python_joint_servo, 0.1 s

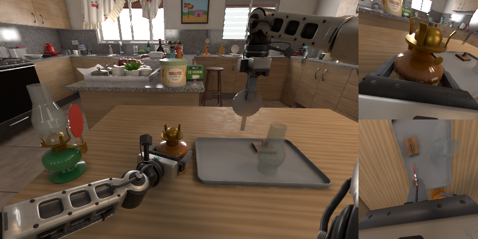R joints -18 118 21 66 -66 101 -61, 385 -556 1017, 0 -1 -100, -76 65 -1, 2. L joints 82 -14 -108 67 -20 -22 -67, 479 -320 855, 47 -87 -17, -88 -47 -1, 99. Torso joints 272. Base. Head -38 25. Camera 113 -57 1178, 71 -56 -42, -62 -79 0
right.servo_j([-0.310, 2.067, 0.372, 1.159, -1.151, 1.769, -1.060])
right.gripper.move(0.002)
left.servo_j([1.426, -0.250, -1.883, 1.176, -0.343, -0.390, -1.170])
left.gripper.move(0.099)
torso.move(0.272)
base.move(0.000, 0.000, 0.000)
head.move(-0.665, 0.437)

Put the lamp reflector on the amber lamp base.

right.servo_j([-0.405, 2.165, 0.432, 1.160, -1.049, 1.740, -0.986])
right.gripper.move(0.000)
left.servo_j([1.430, -0.251, -1.886, 1.177, -0.336, -0.389, -1.170])
left.gripper.move(0.090)
